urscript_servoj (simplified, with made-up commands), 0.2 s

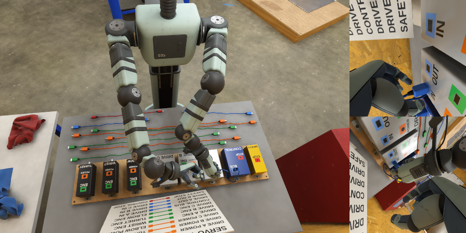R joints 83 -2 45 16 -34 -58 -157, 689 54 1045, 68 66 -31, -73 58 -36, 16, tips 13 19 105, 13 59 106, 5 37 62, -8 34 56. L joints 91 -11 37 53 70 23 -33, 628 168 923, 4 73 -68, -100 3 -3, 21, tips 12 -16 104, 13 -62 105, 6 -37 62, -8 -34 55. Torso joints 817. Base. Camera 795 -88 1778, -48 10 -87, 13 99 4
right: servoj([1.4430, -0.0284, 0.7918, 0.2788, -0.5866, -1.0093, -2.7347])
right: rq_move(203)
right: set_thumb([0.013, 0.019, 0.105])
right: set_index([0.013, 0.059, 0.106])
right: set_middle([0.005, 0.037, 0.062])
right: set_ring([-0.008, 0.034, 0.056])
left: servoj([1.5938, -0.1981, 0.6493, 0.9243, 1.2181, 0.4020, -0.5701])
left: rq_move(189)
left: set_thumb([0.012, -0.016, 0.104])
left: set_index([0.013, -0.062, 0.105])
left: set_middle([0.006, -0.037, 0.062])
left: set_ring([-0.008, -0.034, 0.055])
set_torso([0.817])
set_base([0.000, 0.000, 0.0000])

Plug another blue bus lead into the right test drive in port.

right: servoj([1.5412, 0.0009, 0.7067, 0.3633, -0.6939, -0.9562, -2.5880])
right: rq_move(205)
left: servoj([1.6496, -0.2415, 0.6849, 0.9236, 1.2756, 0.3591, -0.5732])
left: rq_move(190)
left: set_thumb([0.013, -0.016, 0.104])
set_torso([0.816])
set_base([0.000, 0.000, 0.0002])
